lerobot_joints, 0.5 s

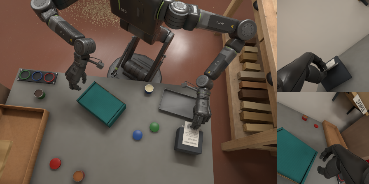R joints 87 19 -86 102 48 -90 85, 501 -4 130, 0 0 -100, 100 -6 0, 23, tips 15 28 125, 24 65 125, 6 65 125, -10 40 66, -21 39 60. L joints 102 120 -135 118 -57 -34 133, 337 576 85, 66 27 -70, -65 -27 -71, 0, tips 15 -40 123, 23 -54 125, 6 -55 125, -9 -40 59, -21 -40 54. Torso joints 283. Base. Camera 686 425 1009, -34 -18 -92, -56 82 4
{"right_j1.pos": 87.0, "right_j2.pos": 19.1, "right_j3.pos": -86.4, "right_j4.pos": 102.1, "right_j5.pos": 48.2, "right_j6.pos": -89.8, "right_j7.pos": 85.1, "right_grip.pos": 23, "right_thumb_x.pos": 14.9, "right_thumb_y.pos": 27.8, "right_thumb_z.pos": 124.5, "right_index_x.pos": 23.5, "right_index_y.pos": 65.5, "right_index_z.pos": 125.4, "right_middle_x.pos": 6.4, "right_middle_y.pos": 65.1, "right_middle_z.pos": 125.4, "right_ring_x.pos": -9.9, "right_ring_y.pos": 40.1, "right_ring_z.pos": 66.5, "right_little_x.pos": -21.0, "right_little_y.pos": 38.7, "right_little_z.pos": 59.8, "left_j1.pos": 102.0, "left_j2.pos": 120.1, "left_j3.pos": -134.7, "left_j4.pos": 117.5, "left_j5.pos": -57.4, "left_j6.pos": -34.4, "left_j7.pos": 133.0, "left_grip.pos": 0, "left_thumb_x.pos": 15.0, "left_thumb_y.pos": -39.6, "left_thumb_z.pos": 123.2, "left_index_x.pos": 23.5, "left_index_y.pos": -54.1, "left_index_z.pos": 124.9, "left_middle_x.pos": 6.3, "left_middle_y.pos": -55.1, "left_middle_z.pos": 125.2, "left_ring_x.pos": -9.4, "left_ring_y.pos": -39.8, "left_ring_z.pos": 58.9, "left_little_x.pos": -20.9, "left_little_y.pos": -39.7, "left_little_z.pos": 53.7, "t1.pos": 283.4, "forward.pos": 0.0, "left.pos": 0.0, "turn_left.pos": 0.0}

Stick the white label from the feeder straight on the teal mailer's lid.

{"right_j1.pos": 87.0, "right_j2.pos": 19.2, "right_j3.pos": -86.3, "right_j4.pos": 102.0, "right_j5.pos": 48.3, "right_j6.pos": -89.4, "right_j7.pos": 84.5, "right_grip.pos": 23, "right_thumb_x.pos": 15.0, "right_thumb_y.pos": 27.1, "right_thumb_z.pos": 124.8, "right_index_x.pos": 23.5, "right_index_y.pos": 65.4, "right_index_z.pos": 125.5, "right_middle_x.pos": 6.4, "right_middle_y.pos": 65.2, "right_middle_z.pos": 125.5, "right_ring_x.pos": -10.0, "right_ring_y.pos": 40.1, "right_ring_z.pos": 66.9, "right_little_x.pos": -20.7, "right_little_y.pos": 38.8, "right_little_z.pos": 59.8, "left_j1.pos": 97.6, "left_j2.pos": 122.3, "left_j3.pos": -127.8, "left_j4.pos": 121.2, "left_j5.pos": -51.9, "left_j6.pos": -32.3, "left_j7.pos": 128.9, "left_grip.pos": 0, "left_thumb_x.pos": 15.9, "left_thumb_y.pos": -46.2, "left_thumb_z.pos": 120.8, "left_index_x.pos": 22.7, "left_index_y.pos": -49.3, "left_index_z.pos": 123.3, "left_middle_x.pos": 5.8, "left_middle_y.pos": -48.9, "left_middle_z.pos": 122.6, "left_ring_x.pos": -10.4, "left_ring_y.pos": -41.5, "left_ring_z.pos": 56.6, "left_little_x.pos": -21.2, "left_little_y.pos": -41.4, "left_little_z.pos": 51.4, "t1.pos": 283.3, "forward.pos": 0.1, "left.pos": 0.1, "turn_left.pos": 0.0}
